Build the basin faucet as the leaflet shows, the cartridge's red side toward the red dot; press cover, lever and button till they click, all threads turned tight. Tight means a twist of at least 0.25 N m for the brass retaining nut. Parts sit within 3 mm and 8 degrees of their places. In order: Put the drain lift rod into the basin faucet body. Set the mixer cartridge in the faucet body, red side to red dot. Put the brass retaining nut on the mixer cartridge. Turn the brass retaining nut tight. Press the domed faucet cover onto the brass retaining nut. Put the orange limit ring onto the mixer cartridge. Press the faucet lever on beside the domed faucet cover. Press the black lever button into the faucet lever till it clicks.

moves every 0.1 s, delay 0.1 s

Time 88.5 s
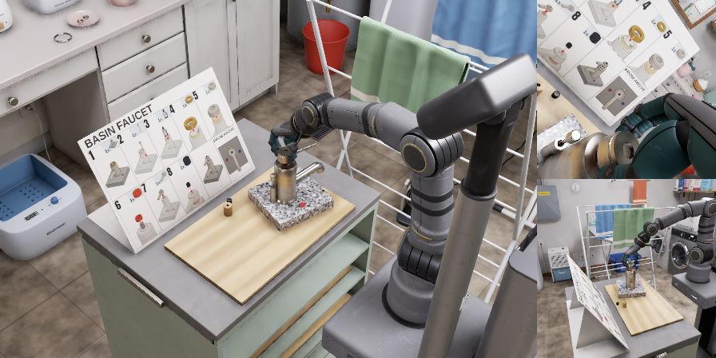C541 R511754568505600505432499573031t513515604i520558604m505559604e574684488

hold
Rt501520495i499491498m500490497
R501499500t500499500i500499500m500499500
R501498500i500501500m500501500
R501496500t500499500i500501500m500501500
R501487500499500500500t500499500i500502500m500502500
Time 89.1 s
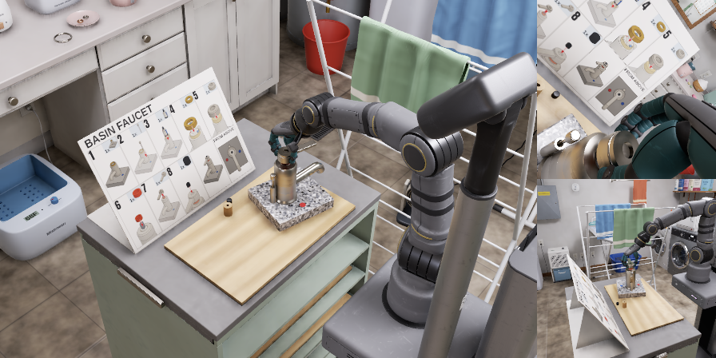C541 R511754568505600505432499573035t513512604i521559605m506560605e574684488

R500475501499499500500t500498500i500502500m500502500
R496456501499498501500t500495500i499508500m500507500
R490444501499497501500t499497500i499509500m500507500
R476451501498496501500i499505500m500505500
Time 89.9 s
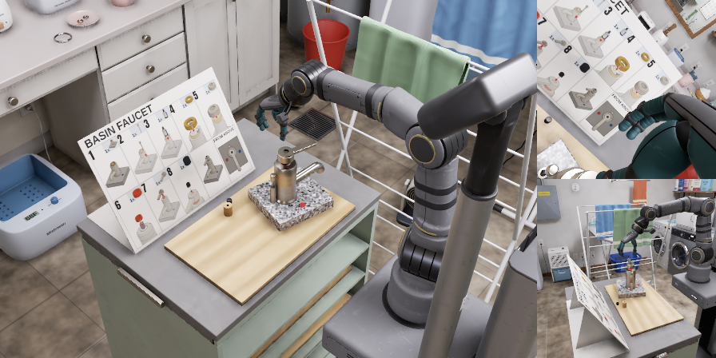C541 R502735567504600503429501570047t513509604i520569605m506569605e578684497

R451564503499496502500
R457572502499496501500
R463576501499496501500
R469577501499496501500
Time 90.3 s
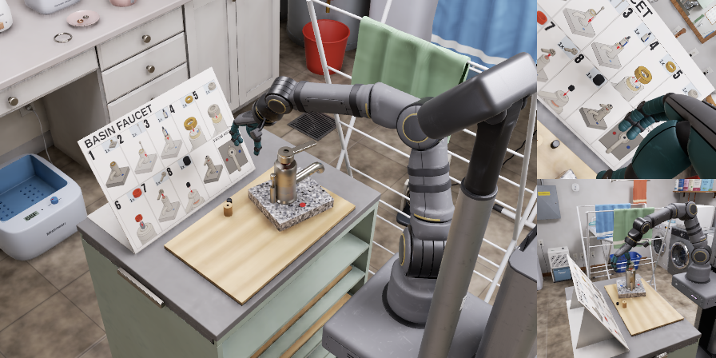C541 R487751569502600501426501568046t513510604i520568605m506569605e575691515

R475576500499496502500e473526529
R482568500499496502500
R489555500
R495538500
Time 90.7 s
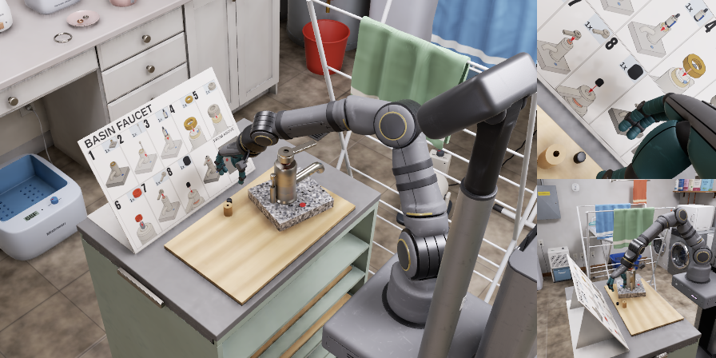C541 R478774569501600500424501565046t513510604i520568605m506569605e566698525

R498521500500499500500
R500509500500499500500
hold
hold
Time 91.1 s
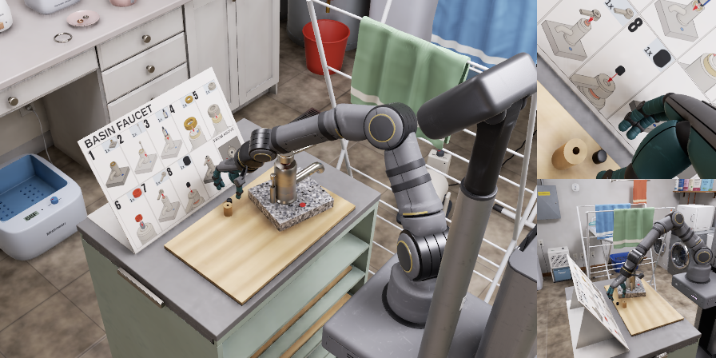C541 R476784568501600499422501563046t513510604i520568605m506569605e563701527

hold
R500508501t500504500i500497500m500497500
R499517501501500501500t500509500i500491500m500491500
R499523501t500512500i500488500m500488500
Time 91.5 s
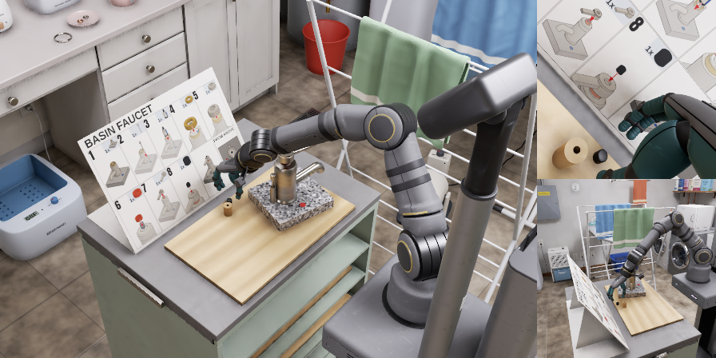C541 R476784569500600499422501563043t513511604i520567605m506567605e563702527

R499523501t500504500i500498500m500499500
R500516500t501515497i499494499m499494498
Rt500502500i500497500m500496500
Rt500502500m500496500
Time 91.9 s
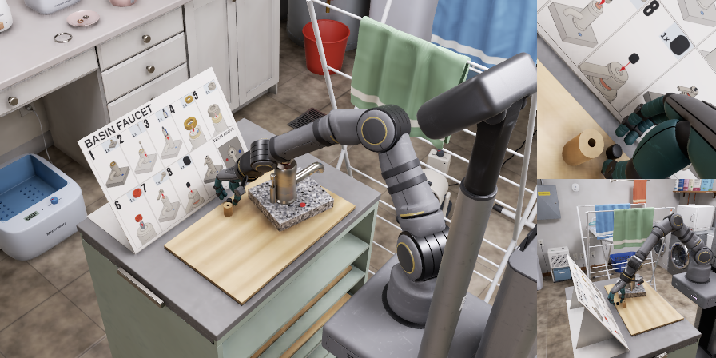C541 R476791569500600500422500563022t513524604i519558605m505559604e560703527

Rt500502500m500499500
Rt501518494i499492498m500493497
Rt500502500i500499500m500499500
Rt499496502i500500501
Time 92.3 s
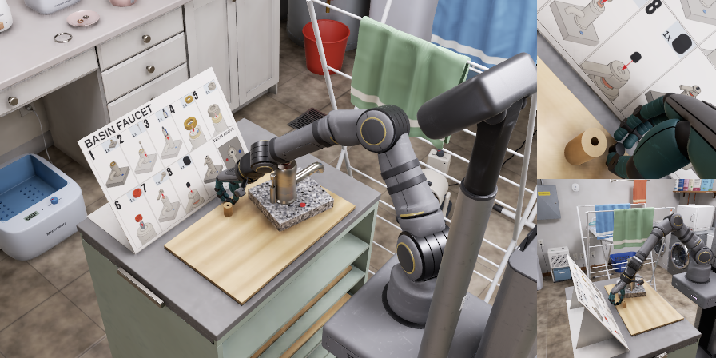C541 R476791569500600500422500563009t514532602i519553604m505554603e560703527

Rt499494502
Rt500503500i500498500m500499500
Rt501510497i500494498m500495499
Rt500503501i500494500m500497501
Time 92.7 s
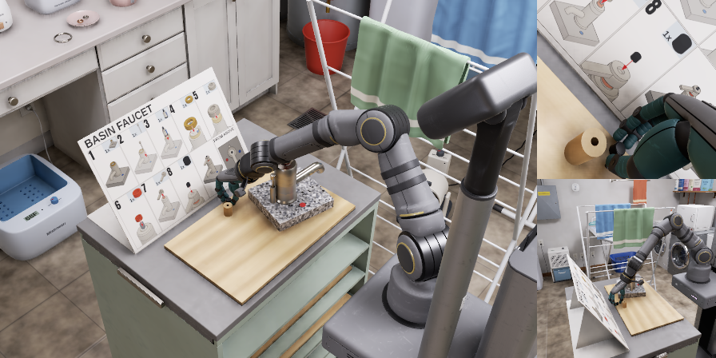C541 R476791569500600500422500563013t513528604i520553605m505555604e560703527

Rt500499501m500497501
Rt500499500i500501500m500501500
Rt501505498i500500499m500499499
Rt501510496i499498498m500498498
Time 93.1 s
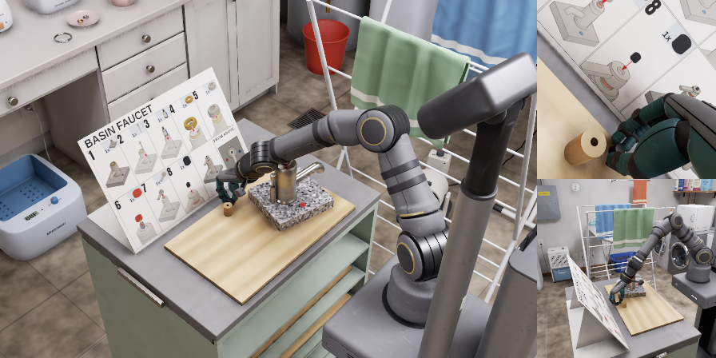C541 R476791569500600500422500563009t513530604i520551605m505553605e560703527

hold
R500498501i499495498m500495498
R500487501500498500500
R501472501500496500500i500495499
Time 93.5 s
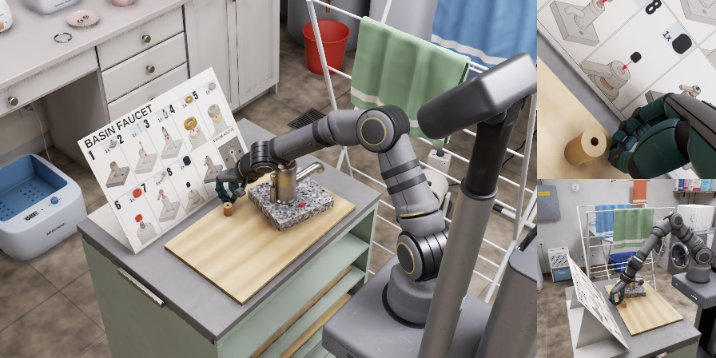C541 R476791569500600500422500563007t513532603i519551604m506552604e560703527

R506450501500491500500
R512433500500486500500e542489504
R522423499500482500500e551489503
R531419499499480500500
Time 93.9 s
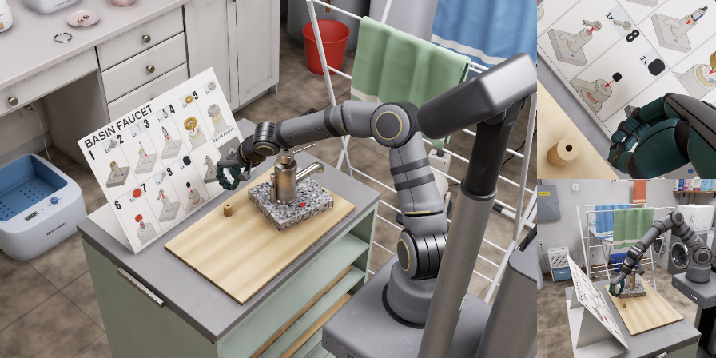C541 R479774569500600500415499553006t513532603i520550605m506552604e570700528

R542421498499479500500
R551425497499479500500
R561434497499479500500e560499492
R566443496500479500500e560505492
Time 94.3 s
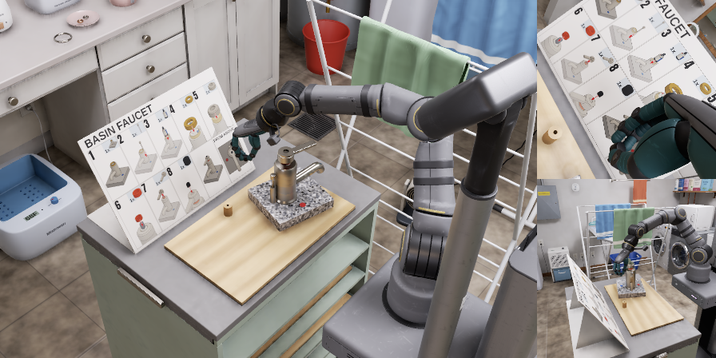C541 R490753568500600500407500537006t513532603i520550605m506552604e584698527

R562460497500482500500
R552476498500485500500
R535489499
hold
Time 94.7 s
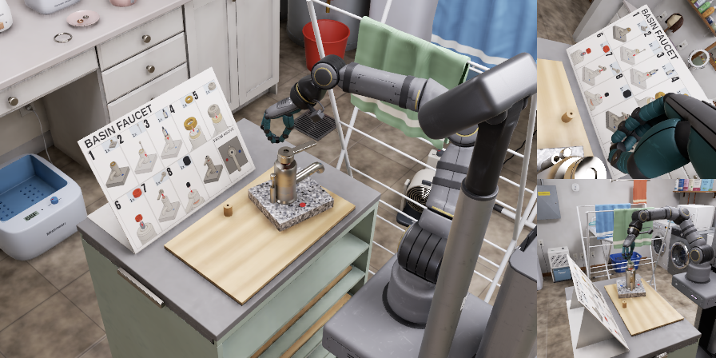C541 R509741568499600501402499518006t513532603i520550605m506552604e601699525

hold
hold
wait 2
R501504499
R502509498
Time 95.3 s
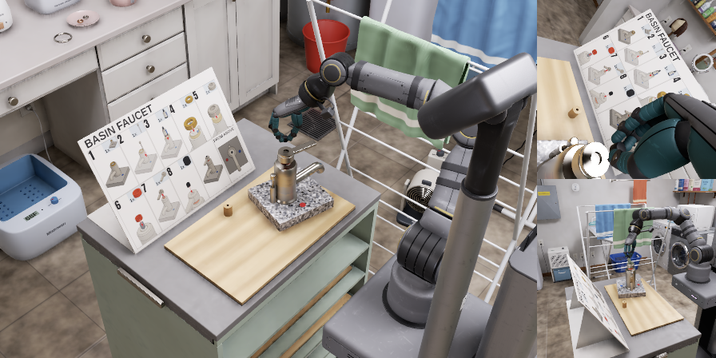C541 R512740568499600500401499516006t513532603i520550605m506552604e604701525

R502514498
R502516499
R500516500
R500514500
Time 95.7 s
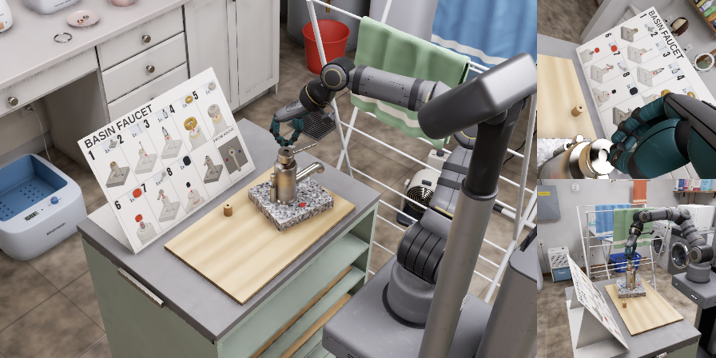C541 R512743567500600500401499516006t513532603i520550605m506552604e605701525

R500511500t501508498m499497500
R500509500
R500507501
R500506501t501508497i499495498m500495498
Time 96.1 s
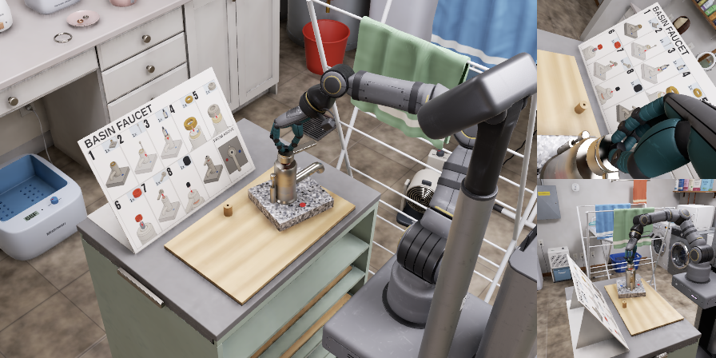C541 R512747567500600500401500516006t513532603i520550605m505552605e606702525

R500505501
hold
hold
hold
R500503500t500504499i499498500m500498500
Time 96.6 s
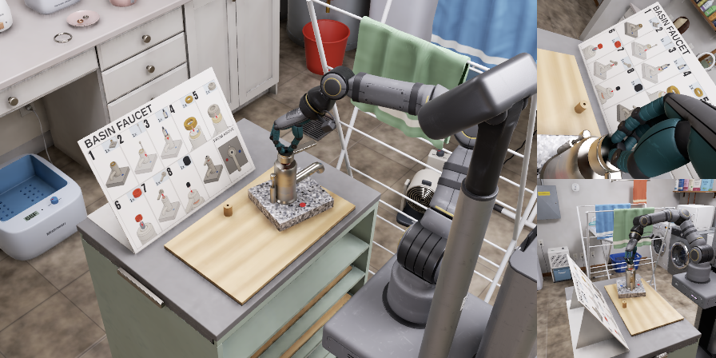C541 R512748567499600500401499516006t514532603i520549604m505552605e606702525

R500502500t500500501i500500501m500499500
R500501500t500499500i500501500m500501500
R500499501t500499500i500502500m500502500
R500493501
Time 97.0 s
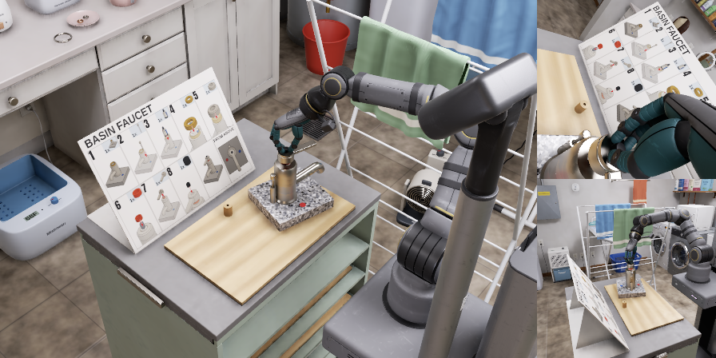C541 R512748567499600500401499516007t513532604i520550605m505553605e606702525

R498487501500500499500t500499500
R491487504
R484492506
R484499506
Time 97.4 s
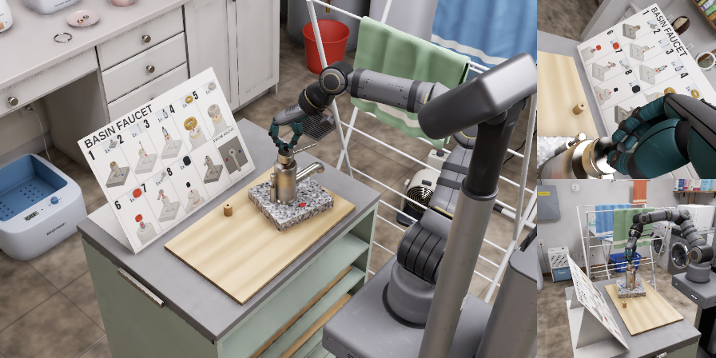C541 R511745567500600500401500516010t513530604i520551605m505554605e605701525

R489504505
R495509502
R499512501500500500500
R500514500
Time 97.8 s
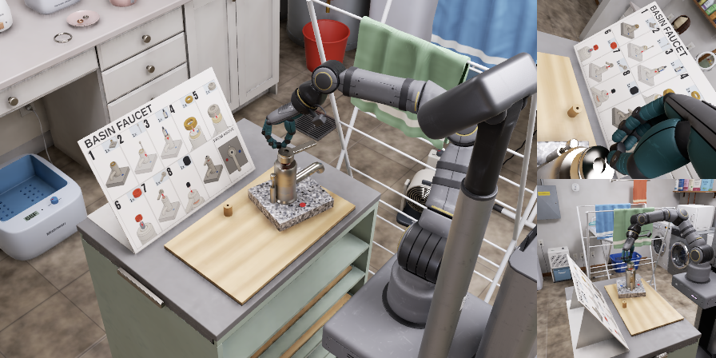C541 R508747569500600500401500516010t513530603i520551605m505554605e601701527

R500514500
R500511500
hold
hold
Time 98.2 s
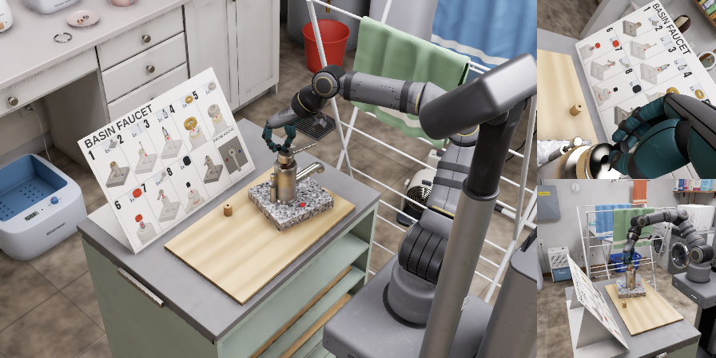C541 R508749568500600500401500516009t513531603i520551605m505554605e601701527

R499509502
Rt502499501
R499508502
R499501502
R499494501t502498501m500499500
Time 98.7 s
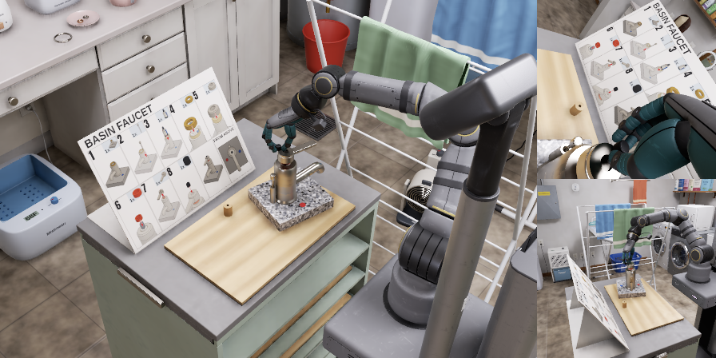C541 R508749568500600501401500516009t513531603i520551605m505554605e601701527

R499487501m500499499
R499482501
R500484500t499500500
hold
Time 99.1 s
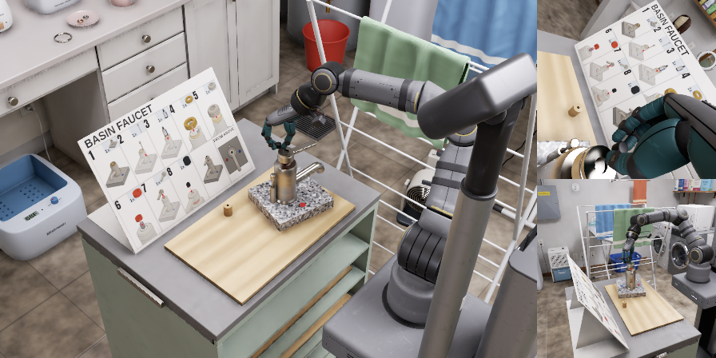C541 R508746569500600500401500516010t515529604i520551605m505553604e601701527

Rt499501500m500500501
hold
hold
R500500501
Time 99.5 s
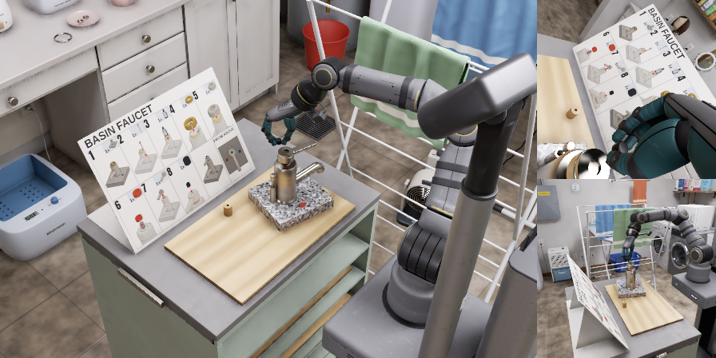C541 R508744569500600500401500516010t514530604i520551605m505554605e601701527

hold
R500501501
R500504501
R500509500
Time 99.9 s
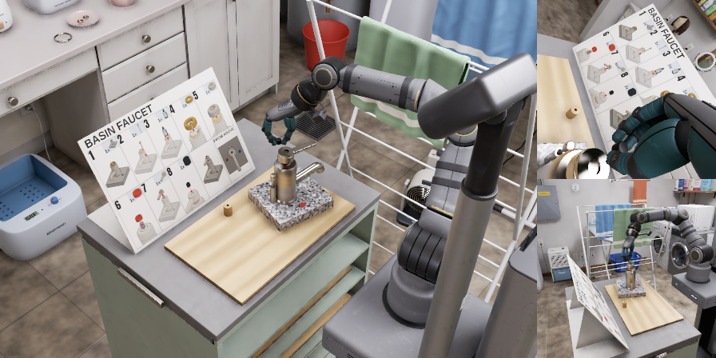C541 R508744569500600500401500516010t514530604i520551605m505554605e601701527

R500513500
R500516500
R500517500
R500516501
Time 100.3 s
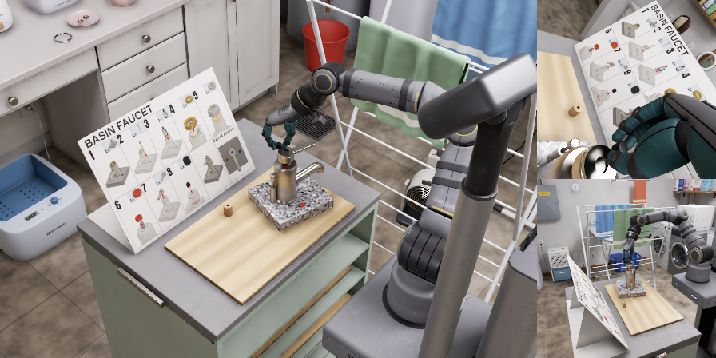C541 R508748569500600500401500516010t514530604i520551605m505554605e601701527

R500512501
hold
hold
Rt501499500m500500499
